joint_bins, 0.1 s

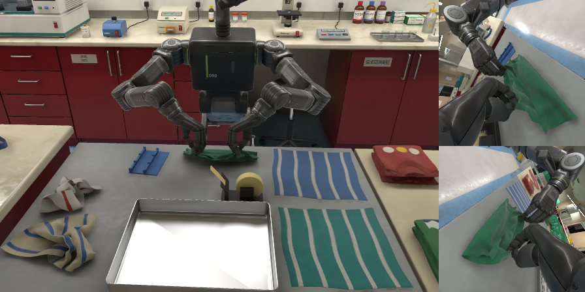R joints 80 29 -55 82 86 -73 -53, 608 -73 856, 30 3 -95, -2 100 3, 0, tips 7 53 118, 18 51 124, 3 62 127, -12 51 122, -28 53 110. L joints 80 29 -53 82 85 -74 -53, 612 86 861, 30 -2 -95, 0 100 -3, 0, tips 15 -52 119, 23 -59 126, 4 -51 122, -12 -51 121, -28 -53 109. Torso joints 169. Base. Camera 1700 85 1520, -86 -5 -51, -6 100 0

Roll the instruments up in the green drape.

128 128 128 128 128 128 128 0 128 128 128 128 128 128 128 128 128 128 128 128 128 128 128 128 128 128 128 128 128 128 0 128 128 128 128 128 128 128 128 128 128 128 128 128 128 128 128 128 128 128
